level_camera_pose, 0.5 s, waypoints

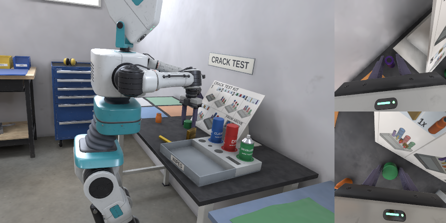R 159 470 1386, 0 100 1, 71 0 -71, 64. L 291 419 1599, 56 82 -13, -22 0 -98, 41. Base. Camera 489, 2 28 96, 100 -8 0
R540617597500600501571500429064 L573605650556582487478500402041 B500500500

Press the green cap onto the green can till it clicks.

R540617596500600501571500429055 L573605650556582487478500402032
